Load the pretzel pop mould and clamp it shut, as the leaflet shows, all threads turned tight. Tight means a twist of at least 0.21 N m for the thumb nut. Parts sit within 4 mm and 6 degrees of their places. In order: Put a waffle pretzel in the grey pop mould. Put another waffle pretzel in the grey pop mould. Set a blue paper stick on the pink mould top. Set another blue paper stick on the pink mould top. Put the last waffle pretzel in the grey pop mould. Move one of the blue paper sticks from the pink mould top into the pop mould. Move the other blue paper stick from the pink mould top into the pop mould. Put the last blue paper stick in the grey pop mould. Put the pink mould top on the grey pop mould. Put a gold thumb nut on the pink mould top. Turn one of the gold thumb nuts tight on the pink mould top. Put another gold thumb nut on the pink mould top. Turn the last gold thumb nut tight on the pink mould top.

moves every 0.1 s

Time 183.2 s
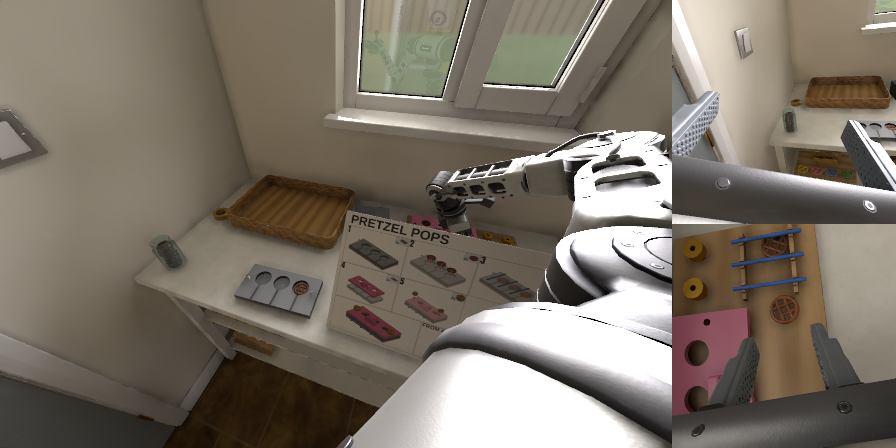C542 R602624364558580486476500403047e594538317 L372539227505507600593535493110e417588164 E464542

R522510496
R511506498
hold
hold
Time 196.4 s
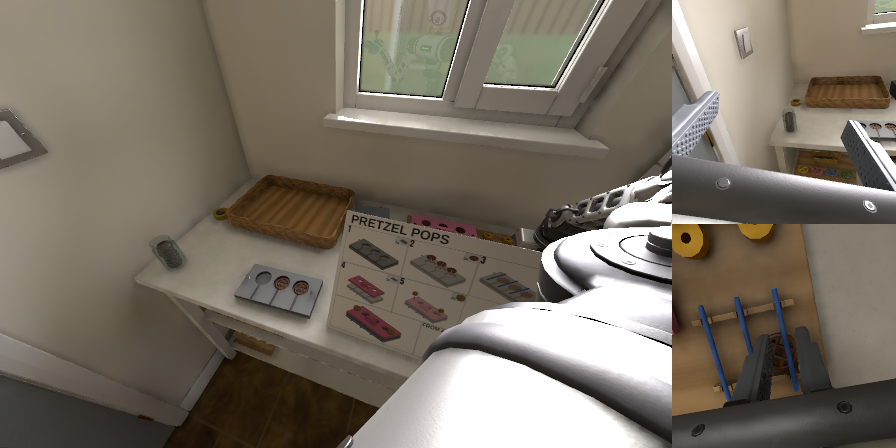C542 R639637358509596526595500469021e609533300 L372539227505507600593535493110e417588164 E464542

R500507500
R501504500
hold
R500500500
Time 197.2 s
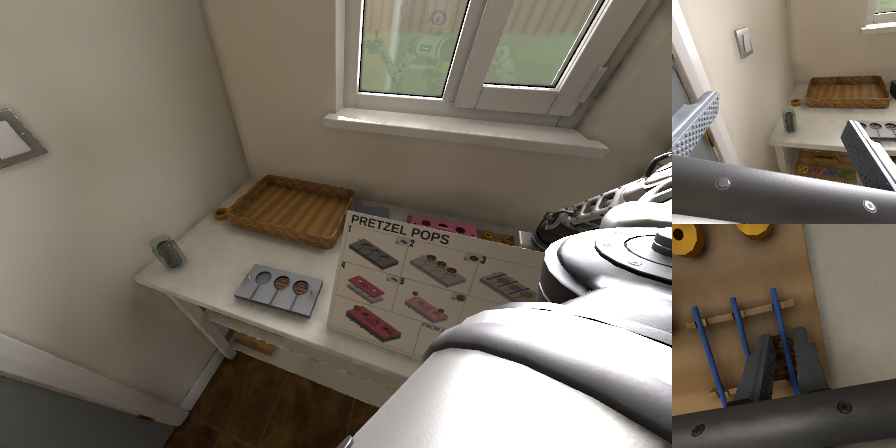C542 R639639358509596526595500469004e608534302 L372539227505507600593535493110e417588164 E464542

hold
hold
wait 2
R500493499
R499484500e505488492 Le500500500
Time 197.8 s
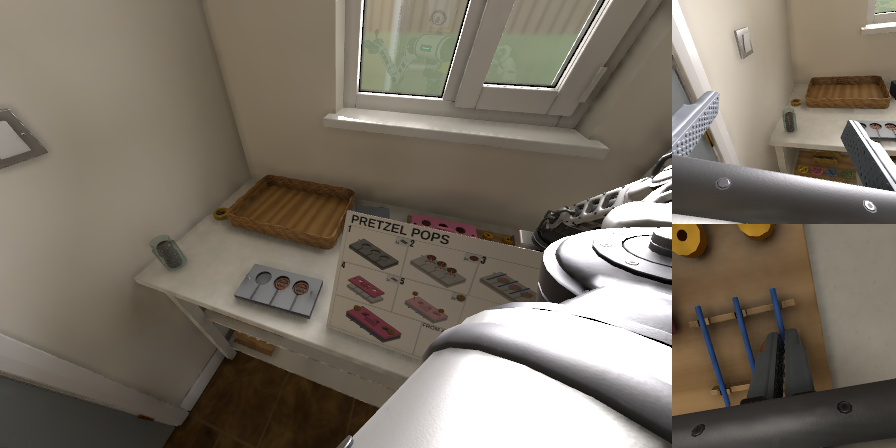C542 R639637358509596526595500469004e608533301 L372539227505507600593535493110e417588164 E464542

R492476506
R482474513
R471480522
R464490527
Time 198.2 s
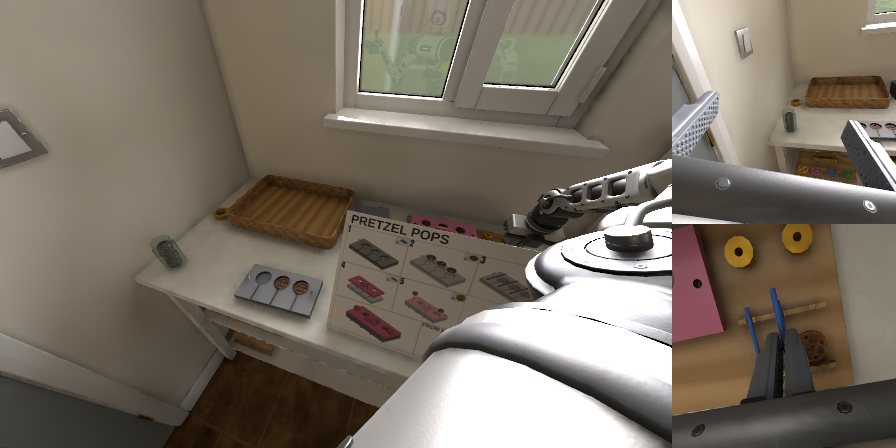C542 R630628365509596526595500469004e610527299 L372539227505507600593535493110e417588164 E464542

R460498530
R460500530
R460500530
R460500529
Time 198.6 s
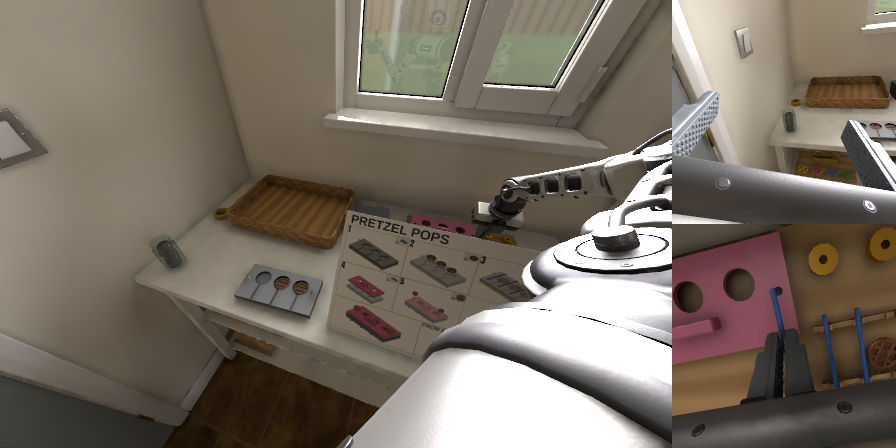C542 R613628377509596526595500469004e606530305 L372539227505507600593535493110e417588164 E464542

R460500529
R460500529
R460500530
R461501530
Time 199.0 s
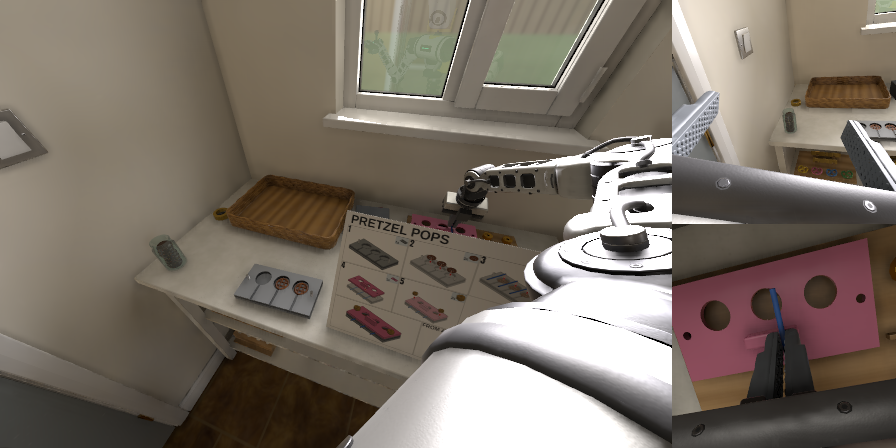C542 R596628390509596526595500469004e600538312 L372539227505507600593535493110e417588164 E464542

R464503526
R469505522
R477507517e479510517
R484508512e483507512
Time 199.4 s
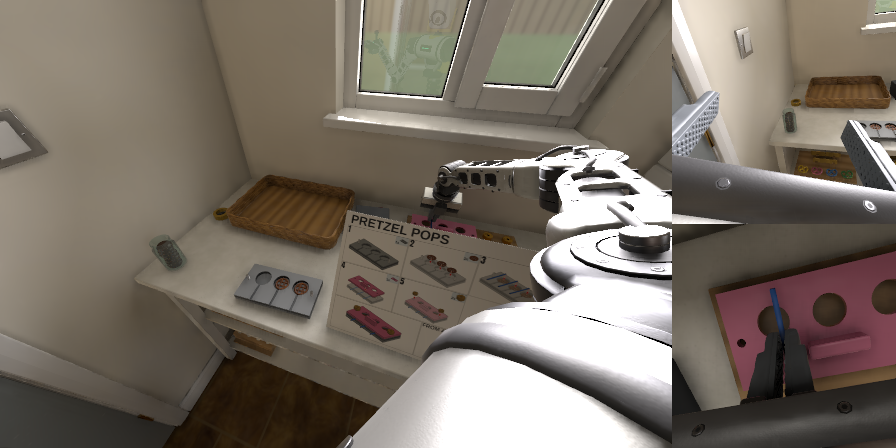C542 R584630398509596526595500469004e590545320 L372539227505507600593535493110e417588164 E464542

R492504507
hold
R500500500
hold
R500501500
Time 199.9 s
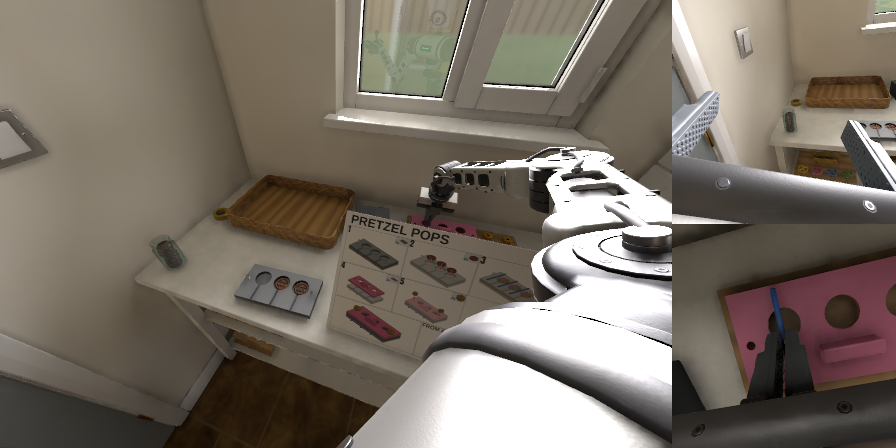C542 R582631399509596526595500469004e588546321 L372539227505507600593535493110e418588164 E464542

R500506500
R500511500
R500512500
R500510500
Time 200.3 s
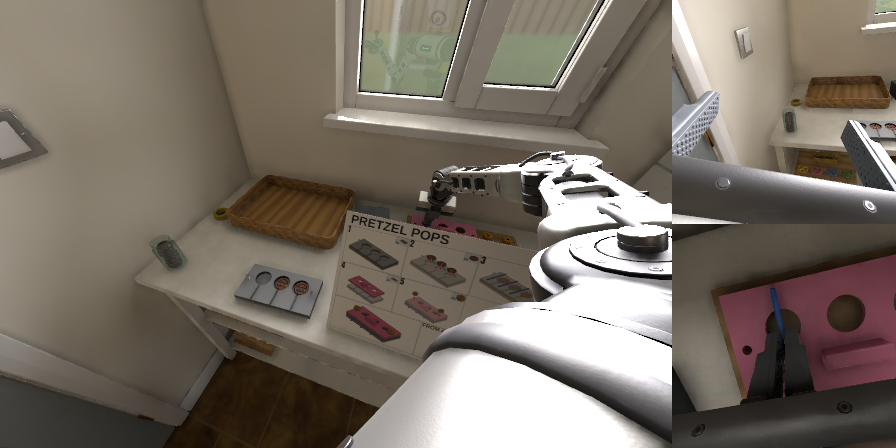C542 R582635399509596526595500469004e586548322 L372539227505507600593535493110e418588164 E464542

R500507500
R500505501
hold
R499501500
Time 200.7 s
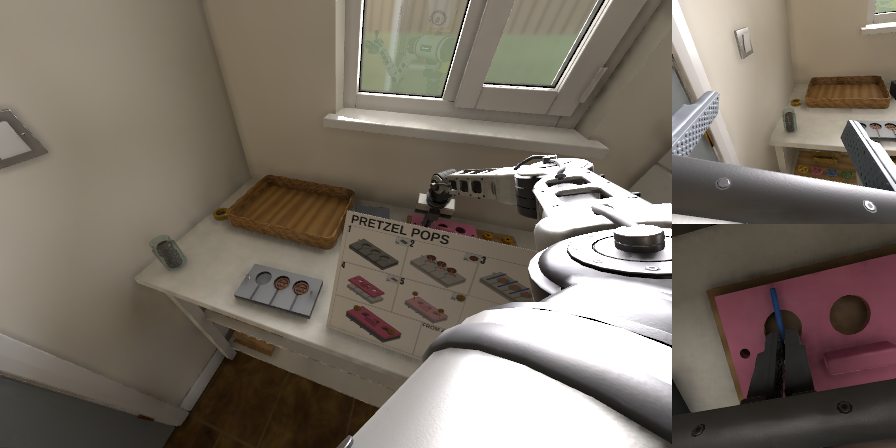C542 R582637400509596526595500469004e585549322 L372539227505507600593535493110e418588164 E464542

hold
hold
R500500500500500500517
hold
hold
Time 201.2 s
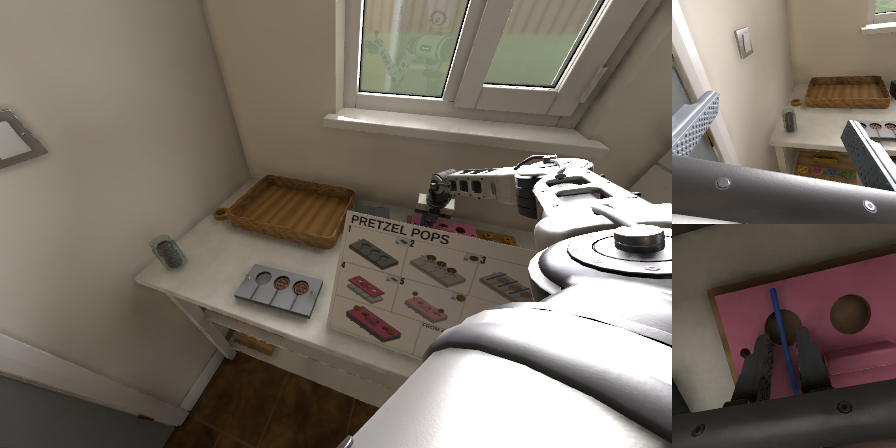C542 R582637400509596526595500469021e585549322 L372539227505507600593535493110e418588164 E464542

hold
hold
hold
R500484500
R502469498
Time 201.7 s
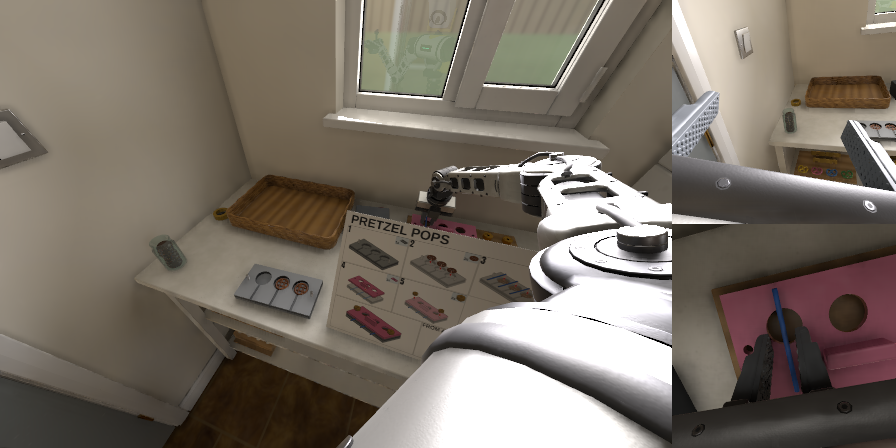C542 R582633400509596526595500469021e586548322 L372539227505507600593535493110e418588164 E464542

R513470490
R524482480
R533492473
R536497470
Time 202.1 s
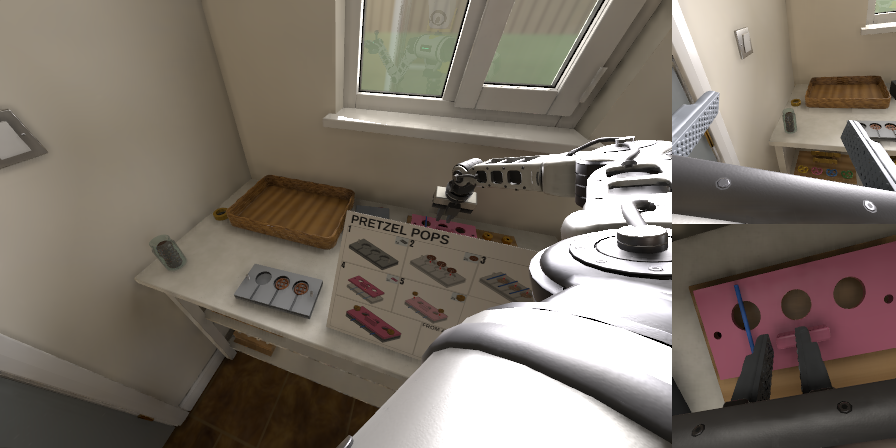C542 R593626391509596526595500469021e597540315 L372539227505507600593535493110e417588164 E464542

R538500469
R538500469
R538500468
R538500469
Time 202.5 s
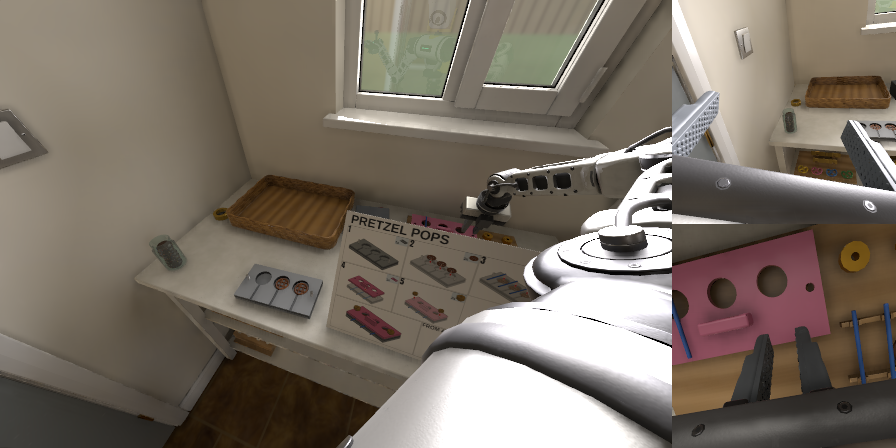C542 R609626377509596526595500469021e605531305 L372539227505507600593535493110e418588164 E464542

R538500469
R537501469e510487482
R534501471e509491483
R529502476
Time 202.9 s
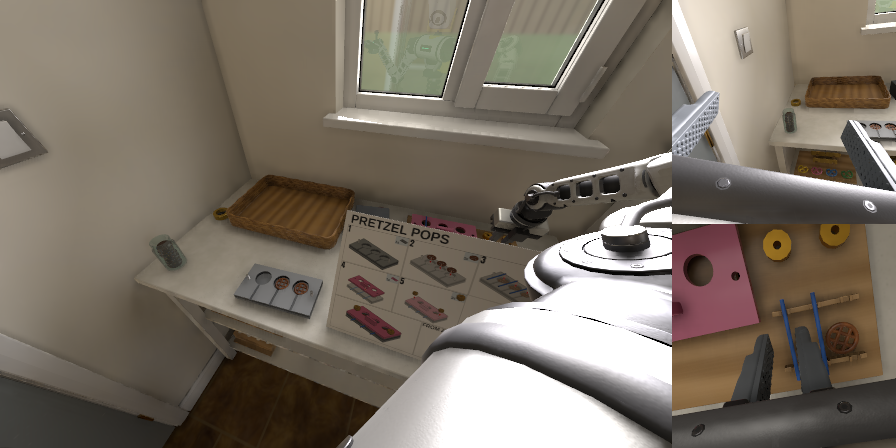C542 R624626365509596526595500469021e610525298 L372538227505507600593535493110e417588164 E464542

R523502481
R517502486
R509502493
hold
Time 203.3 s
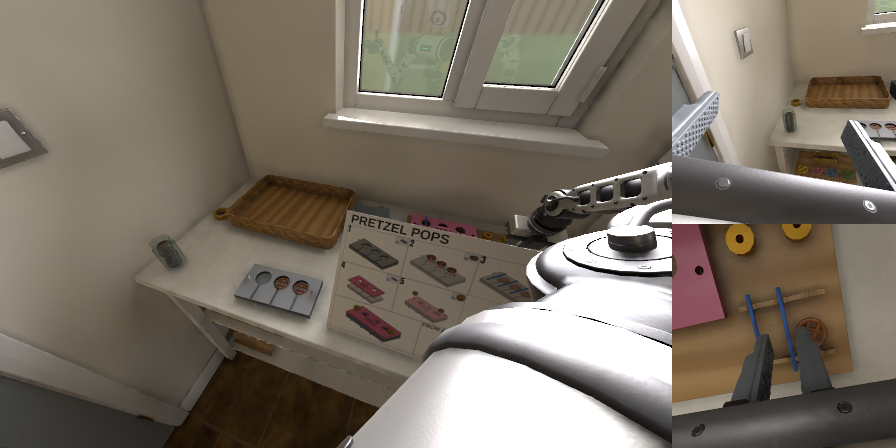C542 R631627360509596526595500469021e611524295 L372538227505507600593535493110e417588164 E464542

hold
hold
R501508501
R501517502
R500520503
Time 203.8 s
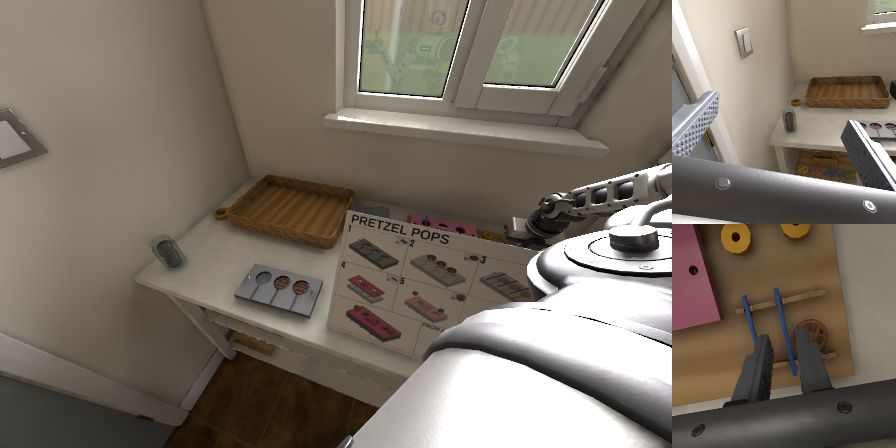C542 R631630360509596526595500469021e610526297 L372538227505507600593535493110e417588164 E464542

R500518502
R500516501500501500500
R500514500
R500510500
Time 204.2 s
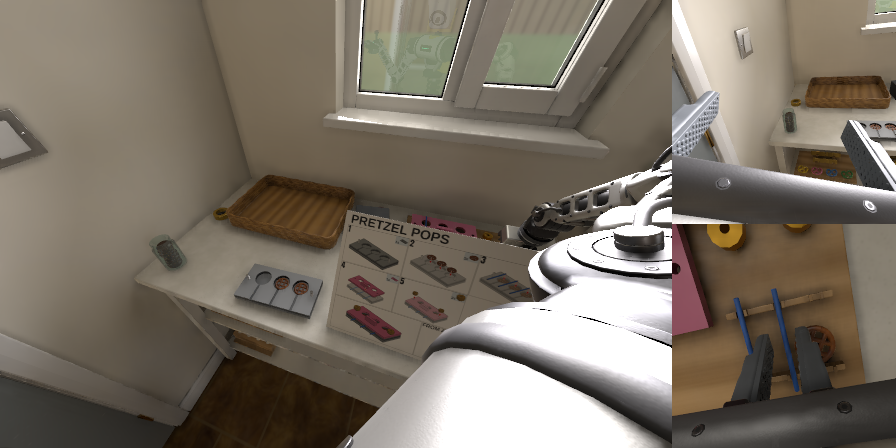C542 R631637361509596526595500468021e608531301 L372538227505507600593535493110e417588164 E464542

R501506500
R500503500
hold
R500500500
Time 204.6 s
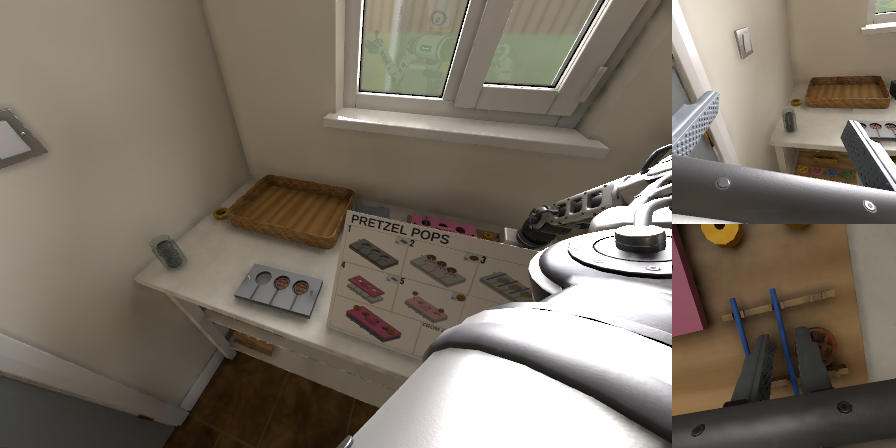C542 R631639361509596526595500468021e607532302 L372538227505507600593535493110e417588164 E464542

hold
R500500500500500500485
R500500500
hold
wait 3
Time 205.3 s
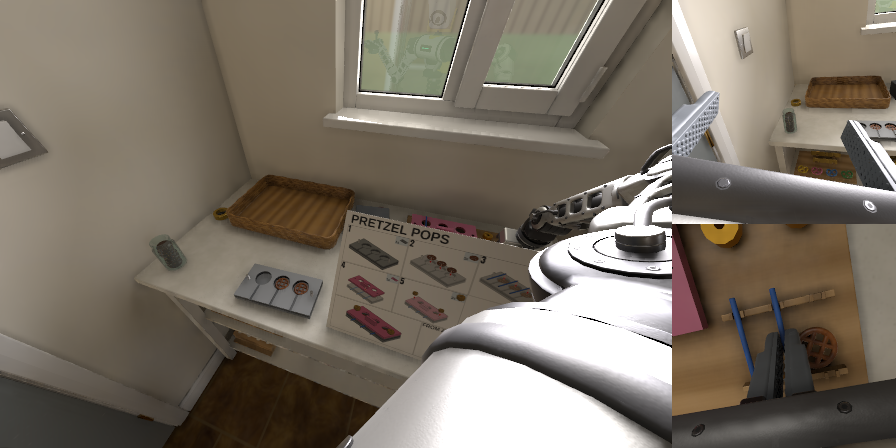C542 R631639361509596526595500468005e607532303 L372538227505507600593535493110e417588164 E464542

R500493500
R499486501
R494478509
R487474519
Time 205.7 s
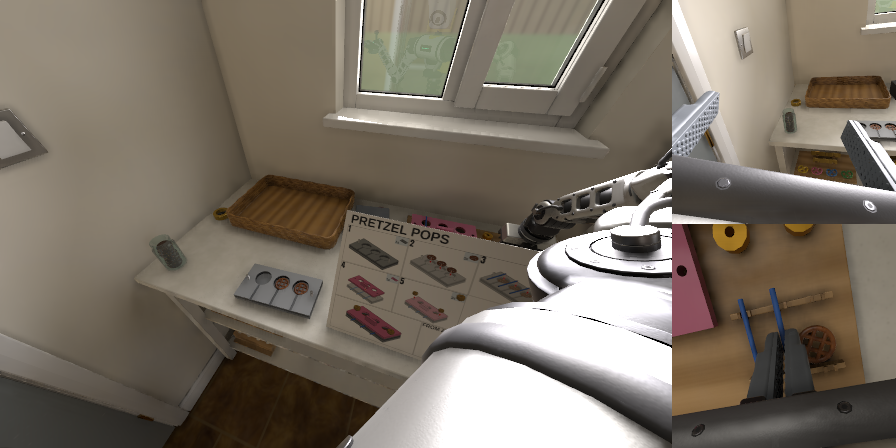C542 R630633362509596526595500468005e609529300 L372538227505507600593535493110e417588164 E464542

R480481529
R476492534
R475499535
R477501533500499500500
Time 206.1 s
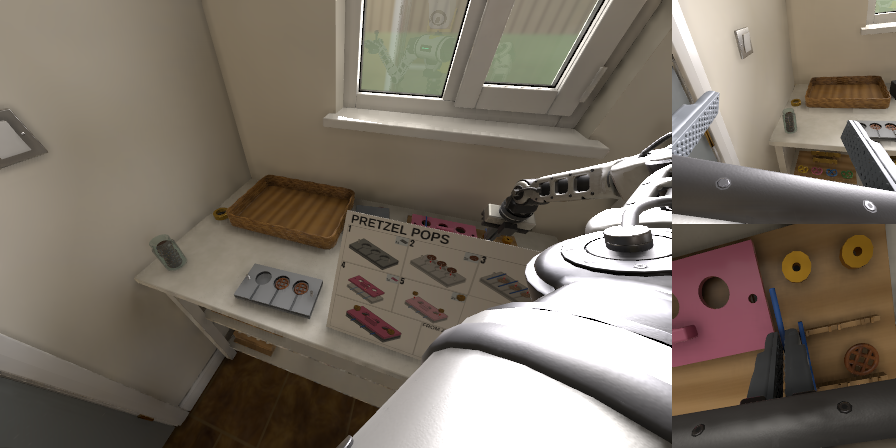C542 R620628376509596526595500468005e606532305 L372538227505507600593535493110e417588164 E464542

R479502529
R481504526
R485508522
R489511517
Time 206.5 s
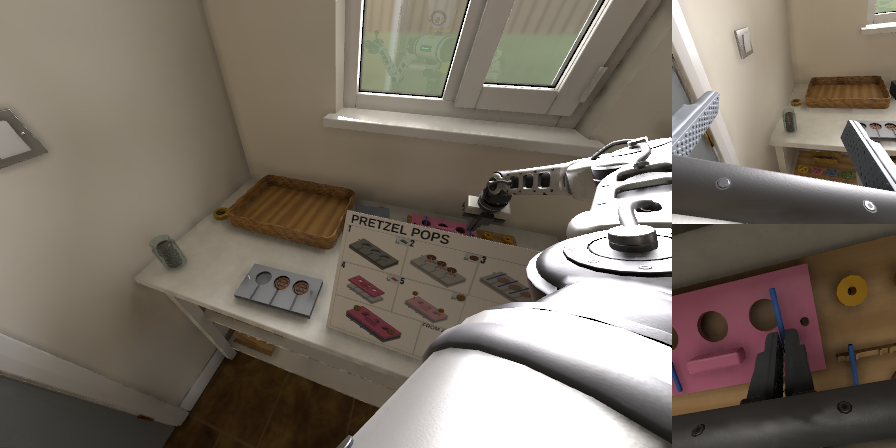C542 R612630387508596526595500469005e600539312 L372538227505507600593535493110e417588164 E464542

R493513510
R496514506
R498512503
R499508501
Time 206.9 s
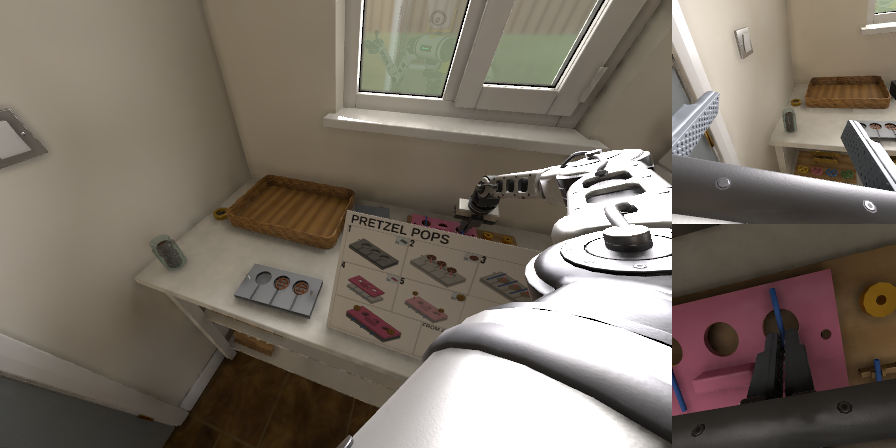C542 R610636390508596526595500469005e595544316 L372538227505507600593535493110e417588164 E464542

R501504500
hold
hold
R499500500
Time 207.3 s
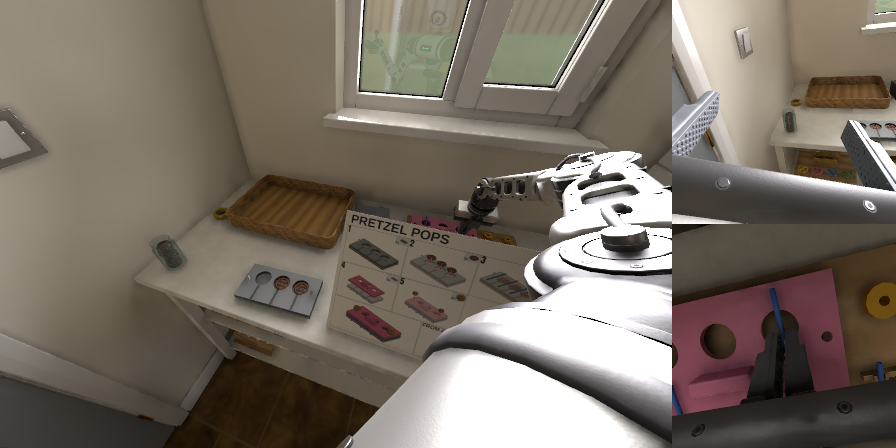C542 R610637390509596526595500469005e594545316 L372538227505507600593535493110e417588164 E464542

R499500500500500500517
R500500500
hold
hold
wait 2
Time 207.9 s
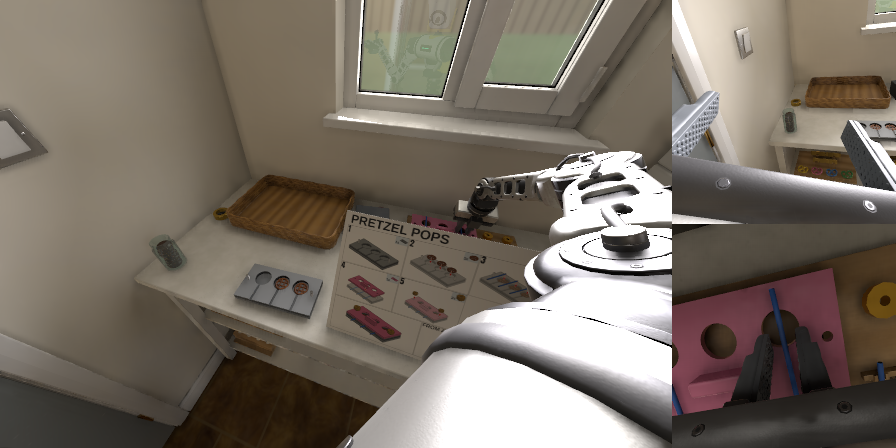C542 R610637390509596526595500469022e594545316 L372538227505507600593535493110e417588164 E464542

R500492500
R501484498
R508477488501503500500
R514476476501506500500
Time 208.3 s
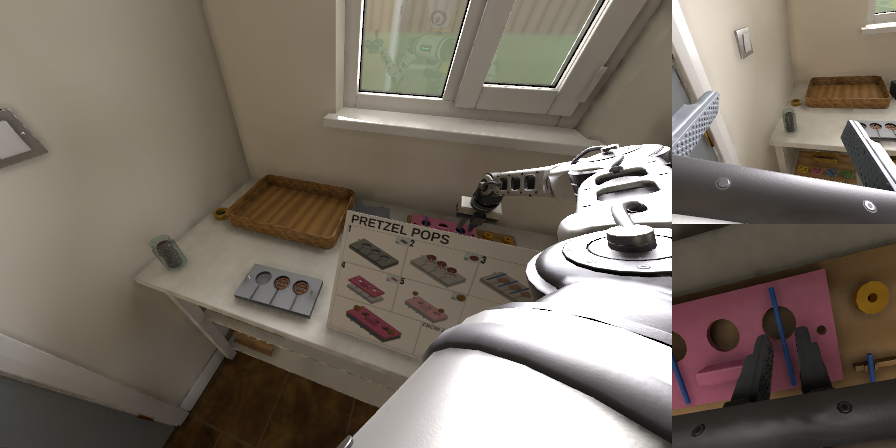C542 R611631388509596526595500467022e599540313 L372538227505507600593535493110e417588164 E464542

R522483464501507499500
R526493457501507499500e523475470
R528499453501507500500e520479470
R527501454502507500500
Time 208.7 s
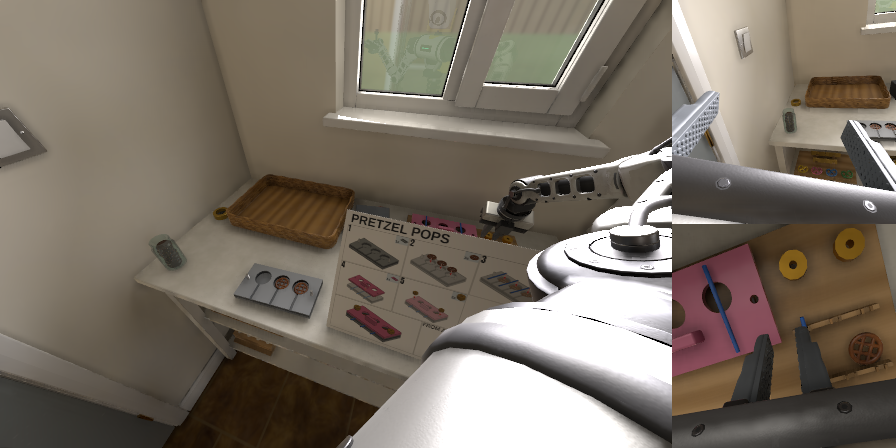C542 R622626371513595527591500458022e609528300 L372538227505507600593535493110e417588164 E464542

R525501456502507500500
R523501461501506499500
R518500469500505499500
R513501478500503500500
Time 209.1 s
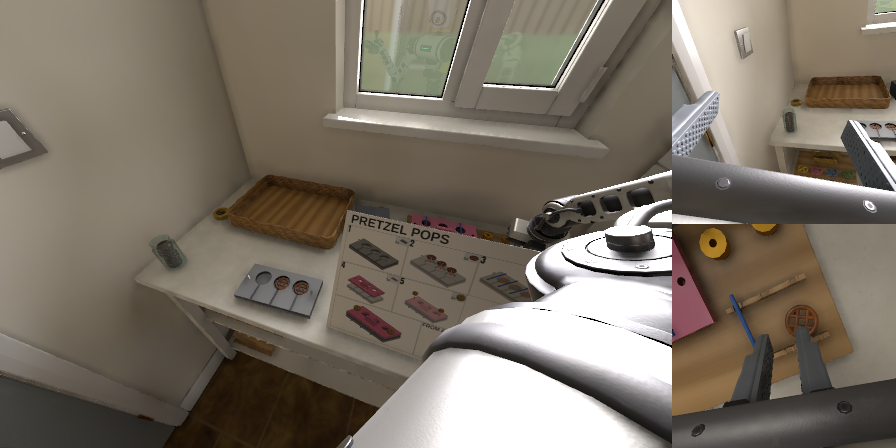C542 R632627354516595528586500449022e612521292 L372539227505507600593535493110e417588164 E464542

R507501489
hold
hold
hold
hold
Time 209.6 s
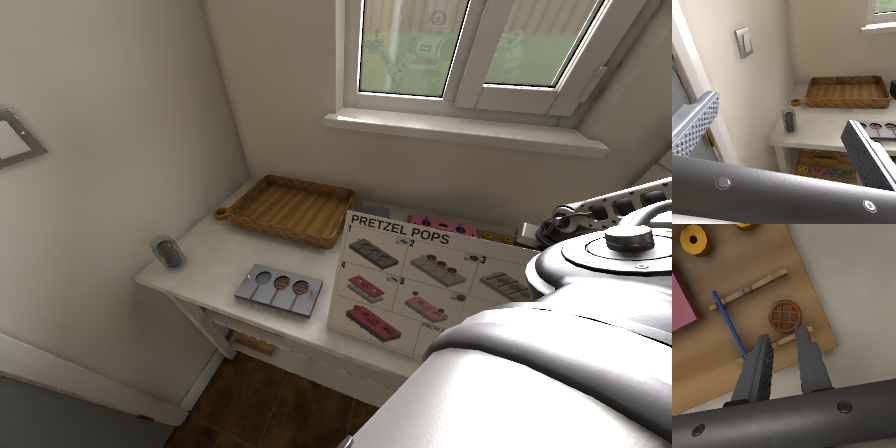C542 R633627352516595528586500449022e613520290 L372539227505507600593535493110e417588164 E464542

R503509504500501500526
R505519508500502500500
R505523510500502500500
R506521508
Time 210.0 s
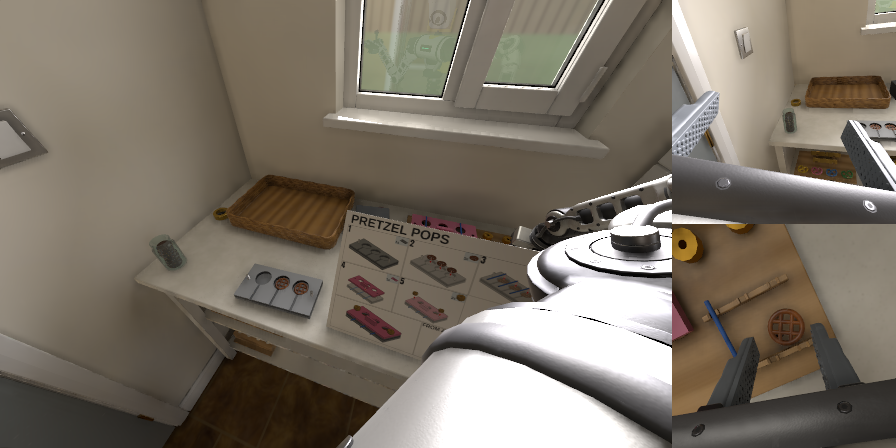C542 R635633354517595527585500447048e611526295 L372538227505507600593535493110e417588164 E464542

R505518506500501499500
R503515504
R502512503
R502508501
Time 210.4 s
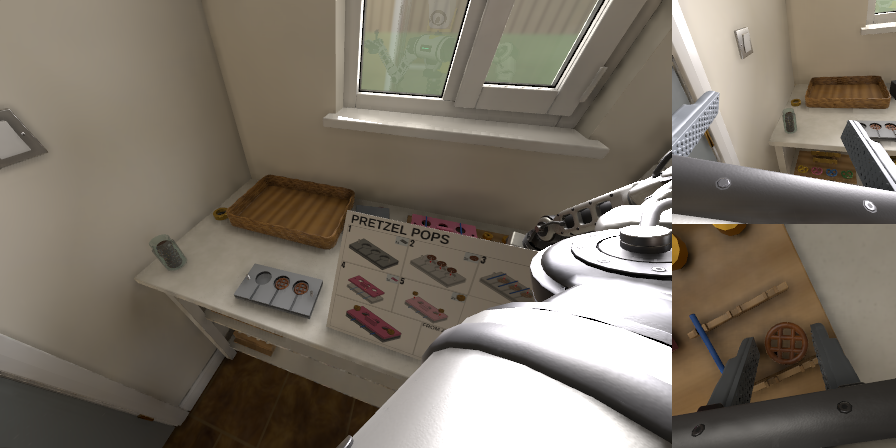C542 R636640356518595527584500446048e609531301 L372538227505507600593535493110e417588164 E464542

R500504500
R500501500
hold
hold
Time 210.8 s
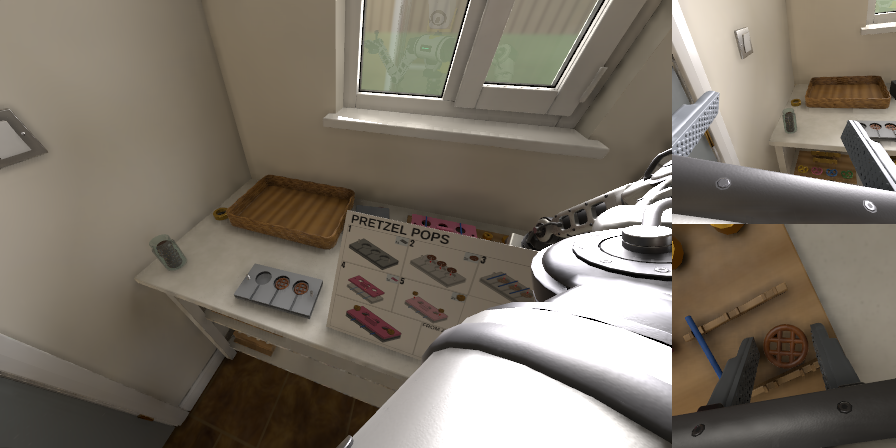C542 R637641356518595527584500446048e608532302 L372538227505507600593535493110e417588164 E464542

R500500500500500500489
hold
hold
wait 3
R500490500
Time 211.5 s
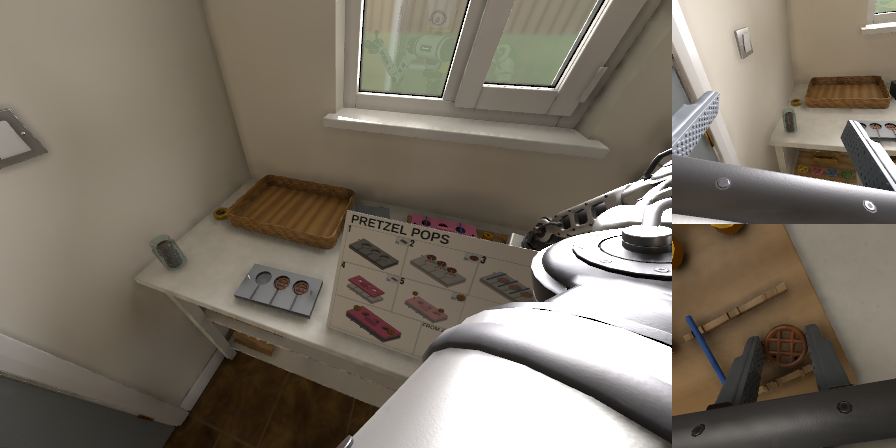C542 R637641356518595527584500446038e608532302 L372538227505507600593535493110e417588164 E464542

R500478501
R503467508500499500500
R503464518500497501500
R501472534499497501500
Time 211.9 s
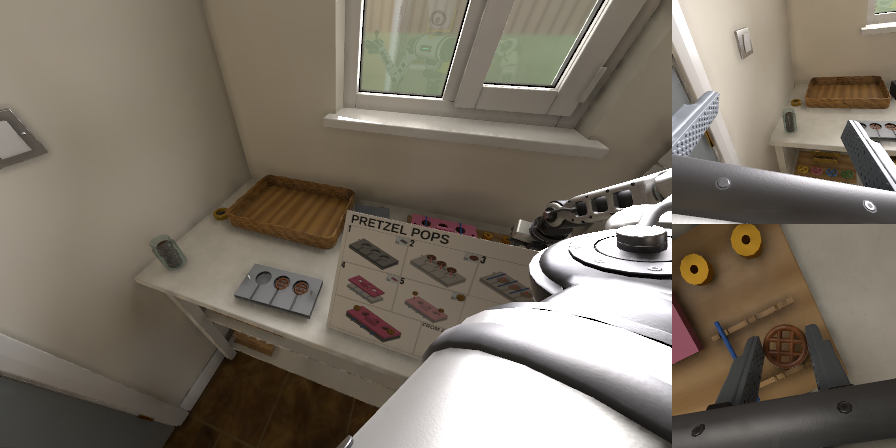C542 R637629360517595527585500448038e611527296 L372539227505507600593535493110e417588164 E464542

R496483546498497501500
R484493550497497502500
R474498547496498502500
R463500540496499502500
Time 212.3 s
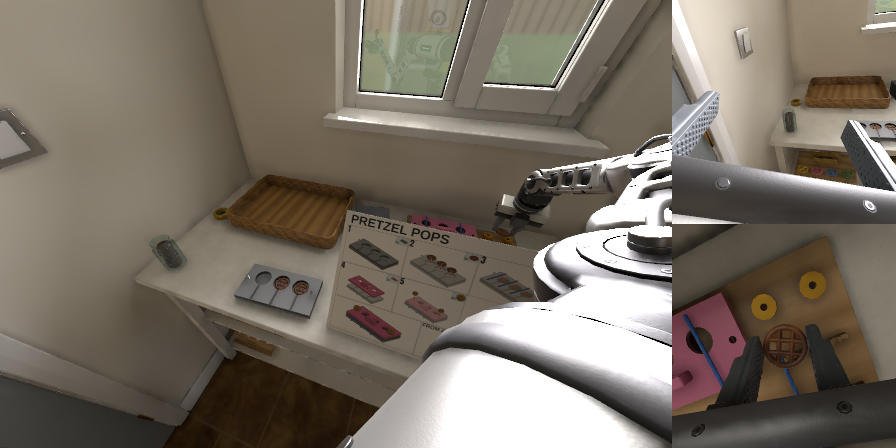C542 R631624380513596524587500451038e604535308 L372538227505507600593535493110e417588164 E464542

R456500532496499503500
R451498523495498503500
R447497516495498503500
R445495511495499503500
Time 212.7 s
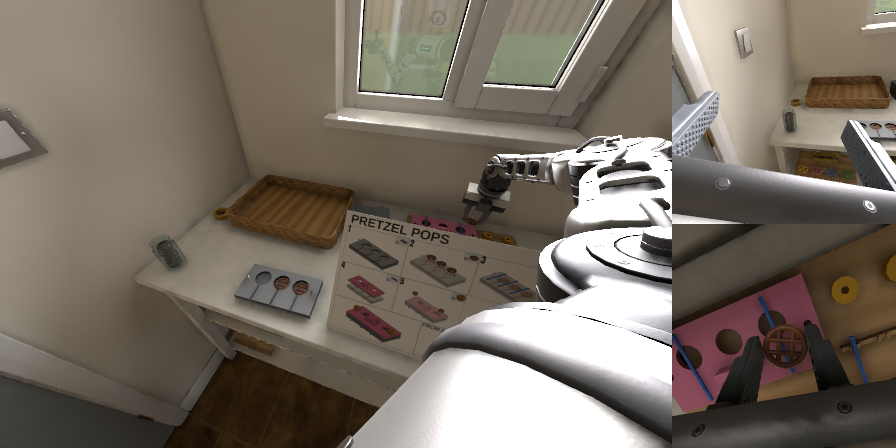C542 R611624390509598517588500453038e595540316 L372538227505507600593535493110e417588164 E464542

R445494506495499503500e489496512
R444493502495499503500
R444493499495499503500
R444493497495498502500
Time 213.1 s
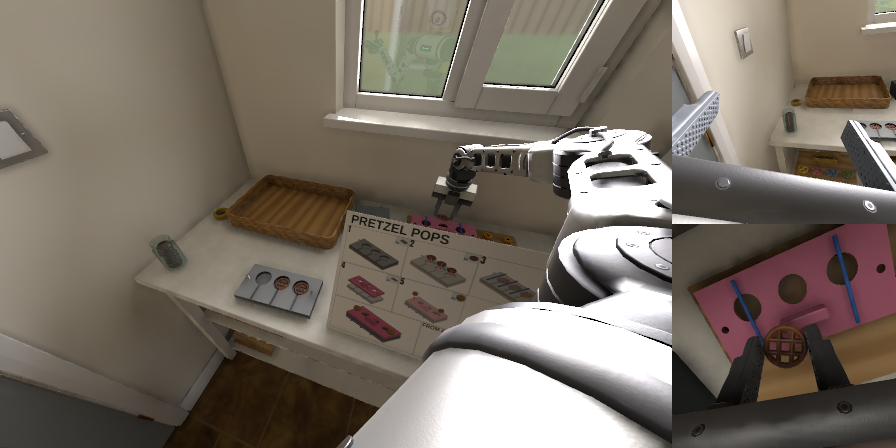C542 R587621392504599509589500454038e591538320 L372539227505507600593535493110e417588164 E464542

R445492495495498502500
R445492493496498502500
R445491492497497502500
R445491490497497502500
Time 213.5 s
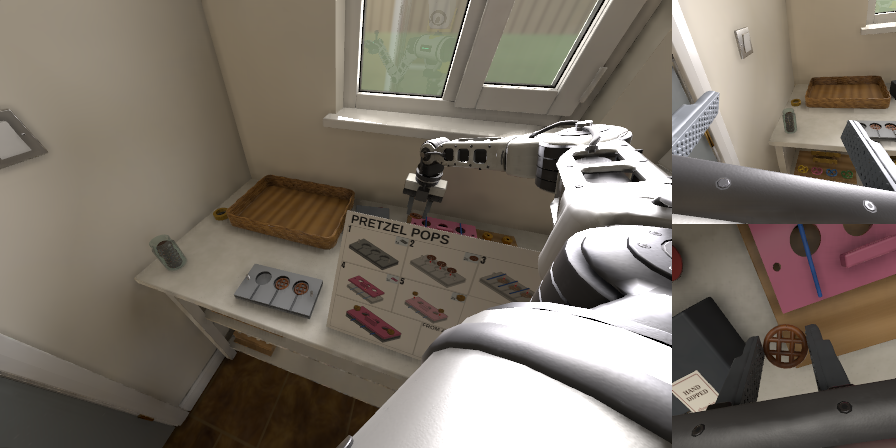C542 R563617389502600504591500457038e587538324 L372539227505507600593535493110e417588164 E464542

R446491490498497501500
R446492489499496500500
R446492487500496500500
R447492486501495500500e484495509
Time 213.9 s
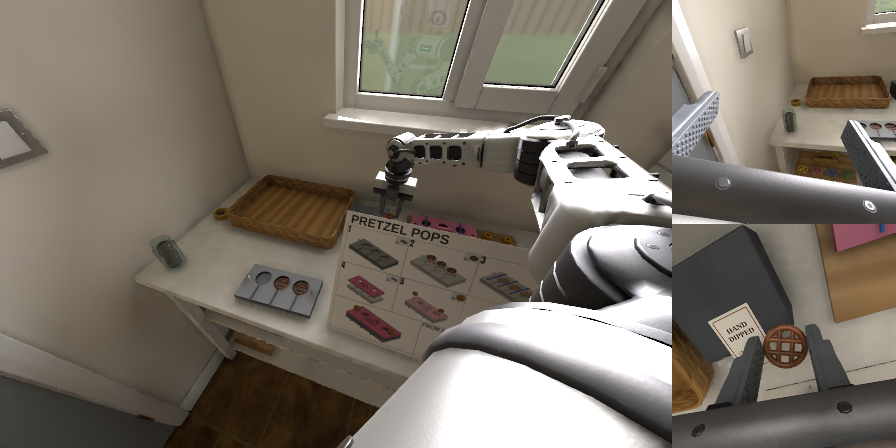C542 R540613384501600502593500462038e580537327 L372539227505507600593535493110e418588164 E464542

R447492486502495500500
R447492486503495499500
R448493484503494499500
R448493483504494499500
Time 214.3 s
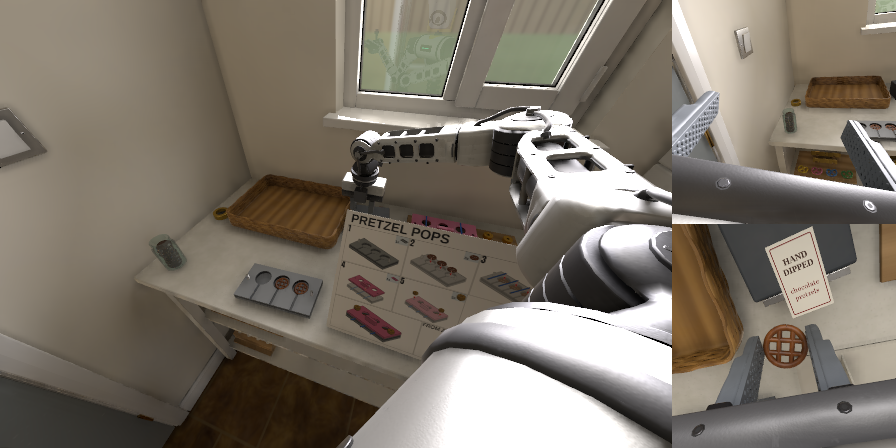C542 R517610377502600507595500470038e571535332 L372538227505507600593535493110e417588164 E464542

R448494483505494499500
R448495482506493499500
R449496482506493499500
R449497480506493499500e462495507
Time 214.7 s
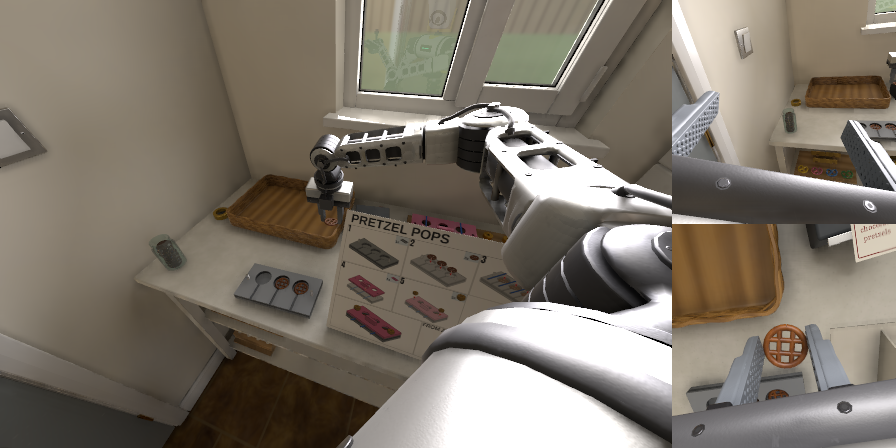C542 R495607369503599515598500479038e558535335 L372538227505507600593535493110e417588164 E464542

R449498479506494499500e460495505
R449500478506493499500
R450502478506493499500
R451506477506494500500
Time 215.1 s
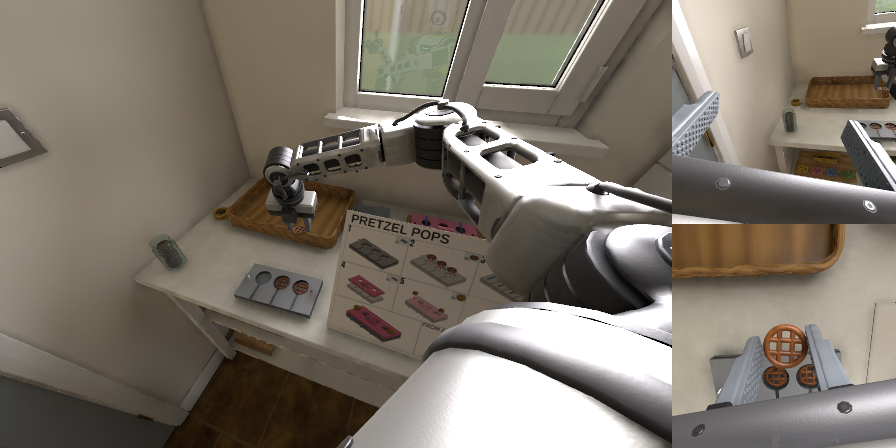C542 R473607360503597524599500489038e540534336 L372538227505507600593535493110e417588164 E464542

R452510475505494500500
R455517474504494500500
R460524475504495500500
R470532478503496500500
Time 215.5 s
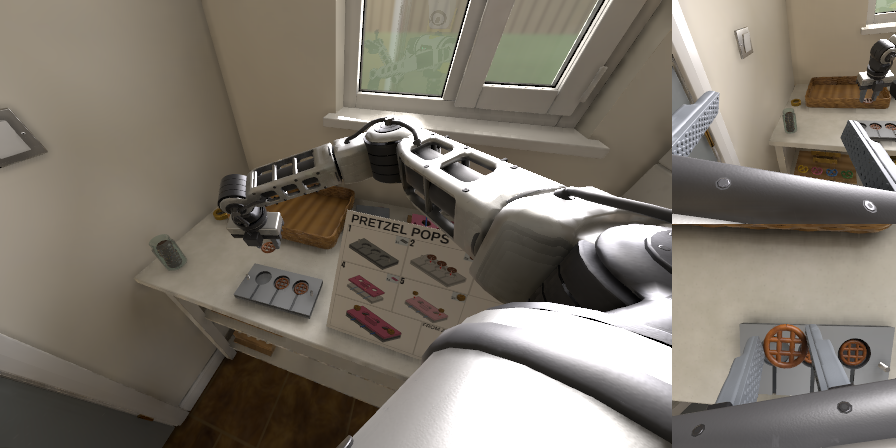C542 R454614349501595531600500497038e522539333 L372538227505507600593535493110e417588164 E464542

R480536483
R490533490
R496525495
R500514498
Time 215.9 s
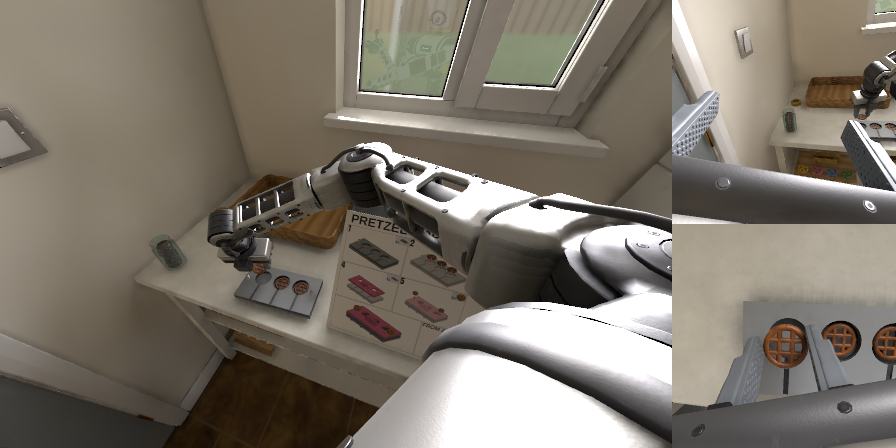C542 R448628344500595532600500499038e514548328 L372538227505507600593535493110e417588164 E464542

hold
hold
hold
R500507501
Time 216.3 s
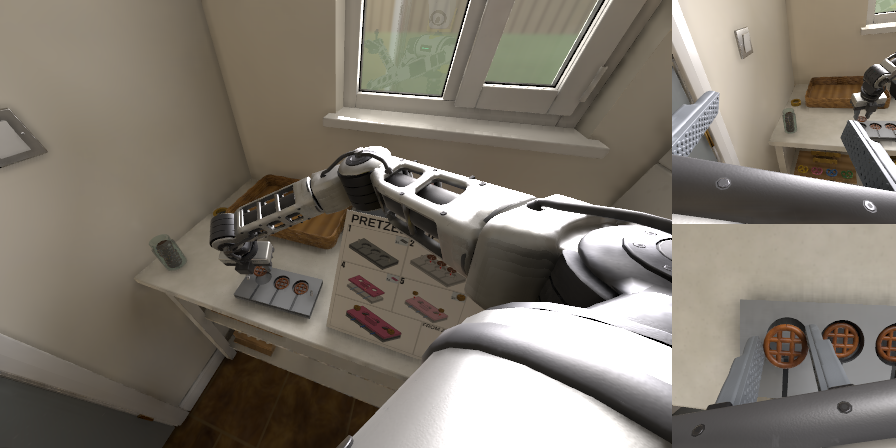C542 R448629344500595532600500499038e514548328 L372538227505507600593535493110e417588164 E464542

R500515501
R500517500500499500500
R499514499
R499511500
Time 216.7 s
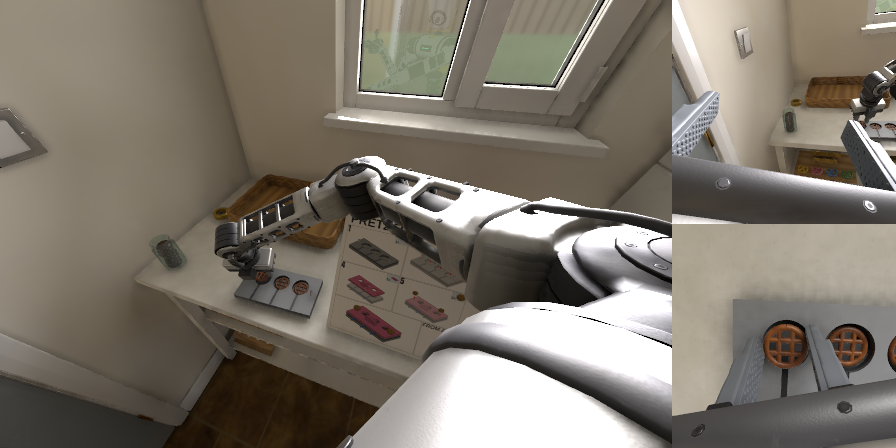C542 R448636344500595532600500500038e513552327 L372538227505507600593535493110e417588164 E464542

R500508500
R500504501
R500501500
hold
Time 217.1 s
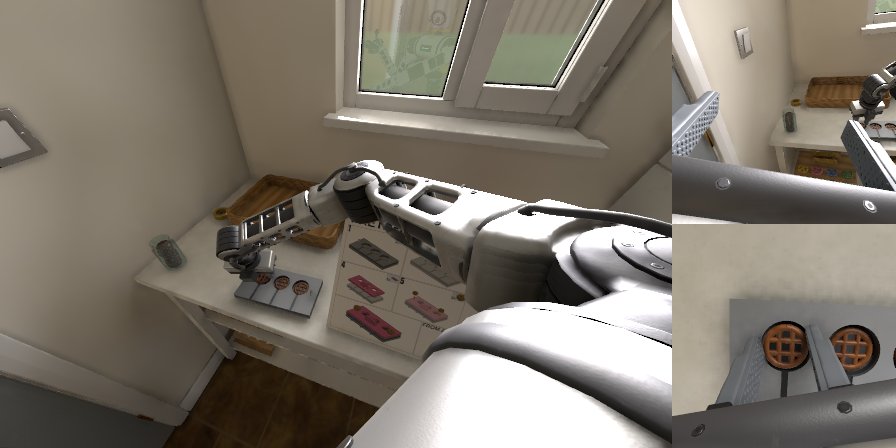C542 R448638344500595532600500500038e513553326 L372538227505507600593535493110e417588164 E464542

hold
R500500500500500500509
hold
hold
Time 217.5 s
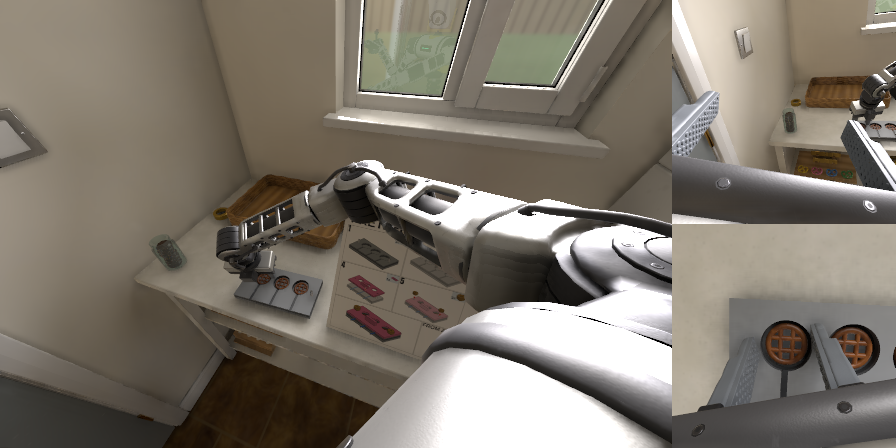C542 R448638344500595532600500500047e513553326 L372538227505507600593535493110e417588164 E464542

hold
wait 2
R500490500500500500474
R502480502e504485506
R509472510
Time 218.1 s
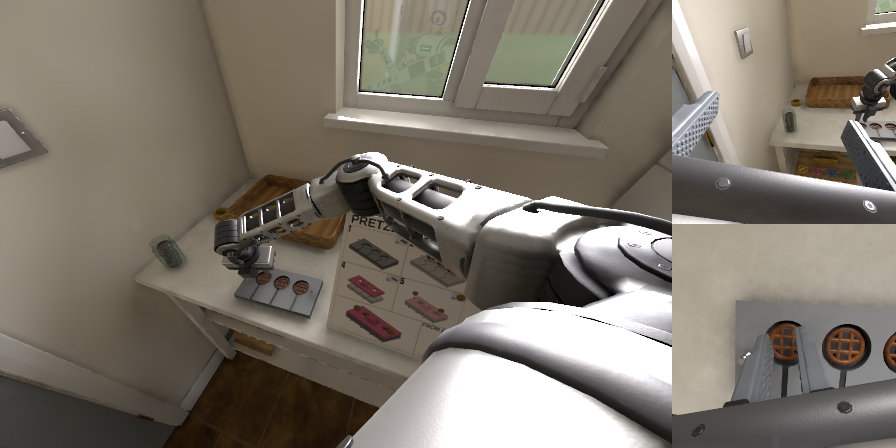C542 R449632345500595532600500500021e514551327 L372539227505507600593535493110e417588164 E464542

R518471518
R527473526
R533476530
R538479531
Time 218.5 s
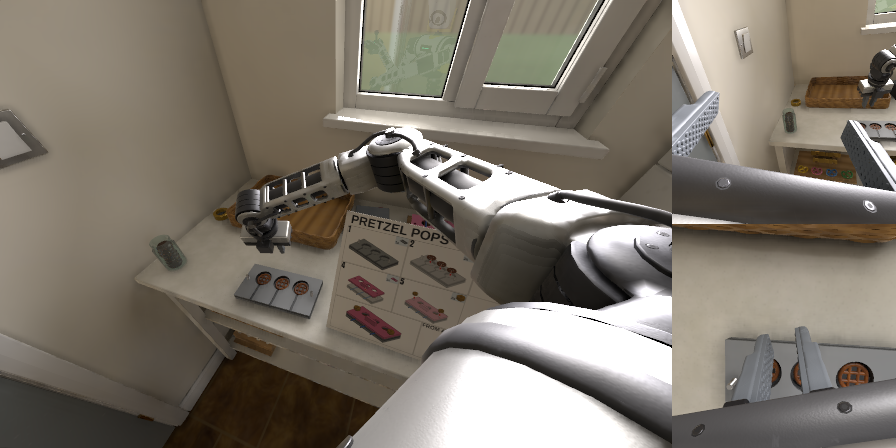C542 R461621356500595532600500500021e526543333 L372539227505507600593535493110e418588164 E464542

R541482530
R543484528
R543486527
R545488525e540489501
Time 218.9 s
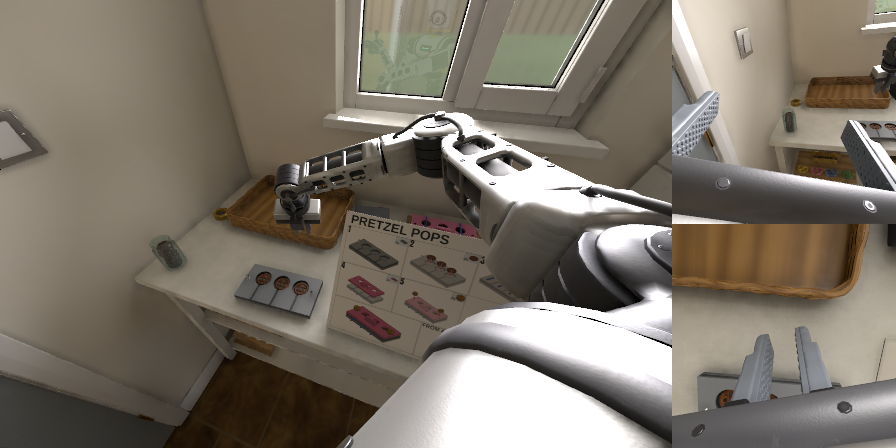C542 R479614368499595532600500500021e544538336 L372539227505507600593535493110e418588164 E464542

R546489524e538489499
R548491522e539491496
R548493521501501500500
R550495520502503500500
